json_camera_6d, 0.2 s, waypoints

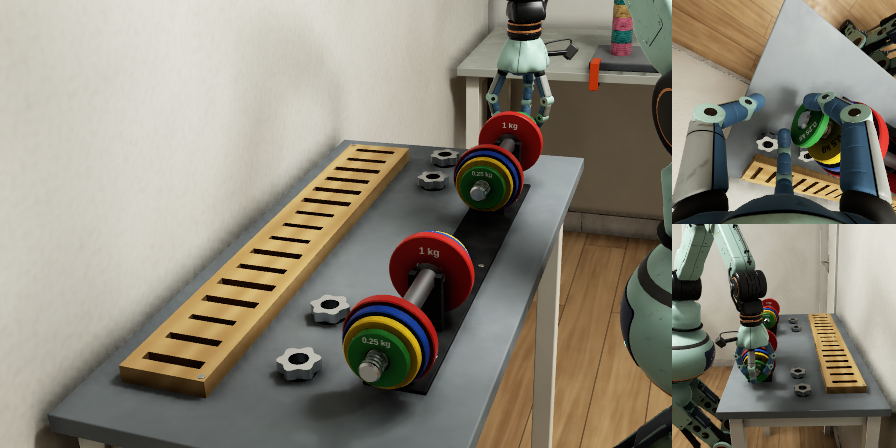R 343 -197 1669, 6 91 41, -37 40 -84, 50, tips 0 -33 147, 29 17 147, -29 17 147. Base. Camera 635, -6 -91 -42
{"arm": {"position": [0.343, -0.197, 1.669], "rotation": [0.926, 0.105, -0.363, -0.373, 0.395, -0.839], "gripper": 0.050, "thumb": [0.000, -0.033, 0.147], "index": [0.029, 0.017, 0.147], "middle": [-0.029, 0.017, 0.147]}, "base": [0.000, 0.000, 0.000]}

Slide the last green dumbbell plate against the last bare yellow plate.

{"arm": {"position": [0.338, -0.182, 1.661], "rotation": [0.926, 0.107, -0.362, -0.374, 0.400, -0.837], "gripper": 0.050, "thumb": [0.000, -0.032, 0.146], "index": [0.029, 0.017, 0.147], "middle": [-0.028, 0.017, 0.147]}, "base": [0.000, 0.000, 0.000]}
